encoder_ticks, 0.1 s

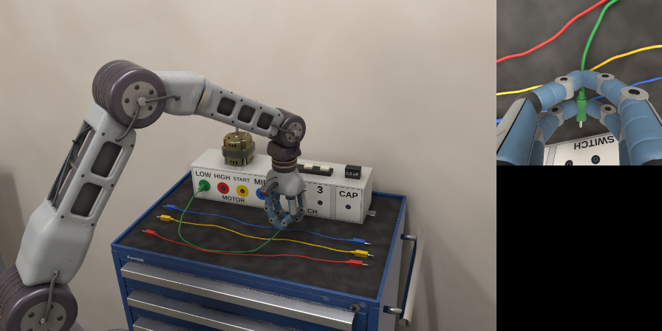R joints 32 30 91 0 59 -109, 782 -312 57, -1 1 -100, 22 97 1, 0, tips 19 -1 146, 18 8 147, -18 13 146, -18 -8 145. Torso joints 402. Camera -199 -690 737, 81 39 -44, 40 -91 -6
2414,2389,3085,2050,2723,804,0,19,-1,146,18,8,147,-18,13,146,-18,-8,145,402

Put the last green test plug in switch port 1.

2372,2410,3052,2049,2736,713,0,19,33,118,18,-41,103,-18,-34,108,-18,38,106,402
